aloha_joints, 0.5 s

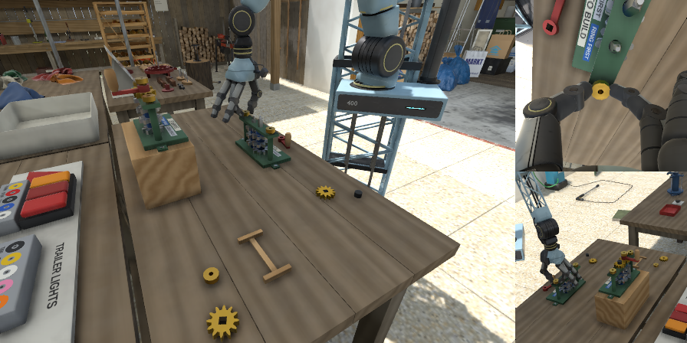R joints 42 17 -17 127 8 37 -39, 334 -412 136, 0 0 -100, 91 -42 0, 22, tips 0 -24 176, 30 113 167, 0 21 178, -30 114 165. Torso joints 450. Base. Camera 1179 -36 436, -79 -31 -52, -36 93 -2
[0.725, 0.299, -0.292, 2.212, 0.143, 0.644, -0.689, 0.14, 0.000, -0.024, 0.176, 0.030, 0.113, 0.167, 0.000, 0.021, 0.178, -0.030, 0.114, 0.165, 0.450, 0.000, 0.000, 0.000]

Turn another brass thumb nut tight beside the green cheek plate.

[0.544, 0.318, -0.495, 2.215, 0.243, 0.654, 0.145, 0.05, 0.000, -0.012, 0.171, 0.030, 0.104, 0.173, 0.000, 0.001, 0.170, -0.030, 0.099, 0.174, 0.451, 0.000, 0.000, 0.000]
